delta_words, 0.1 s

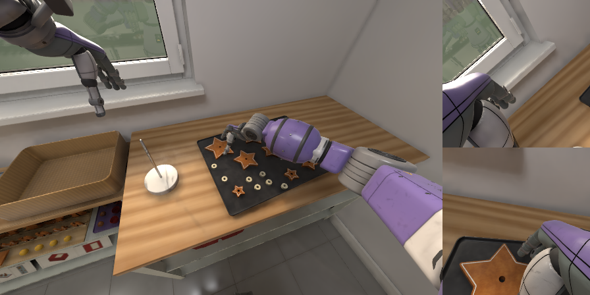R 13 476 468, -40 92 -4, -10 1 100, 60, tips 15 -4 124, 15 98 126, 6 44 74, -10 40 66. L -248 163 311, 0 100 0, 13 0 -99, 96, tips 15 12 123, 21 -106 124, 4 -106 125, -13 -107 122. Base. Camera 508, 0 73 68, 100 0 0

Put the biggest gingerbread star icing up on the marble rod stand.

R down 10 tipaway 0 close 1t500500500i500500500m500500500r500500499 L right 0 B500500500
